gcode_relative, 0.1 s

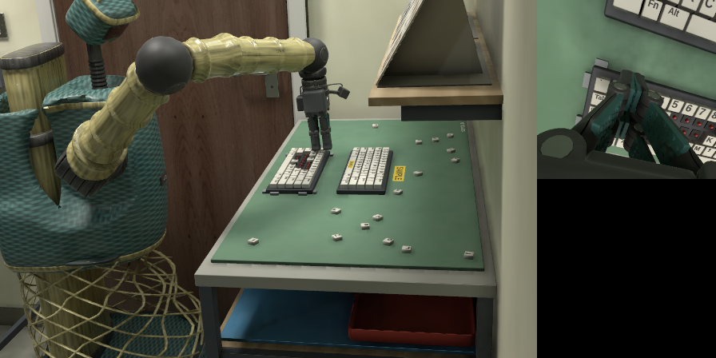R 667 -110 53, 7 -1 -100, -8 -100 0, 0. Base. Camera 804 -1936 600, -14 93 -33, 99 13 -7

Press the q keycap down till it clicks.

G91 G1 X0.1 Y0.9 Z-5.3
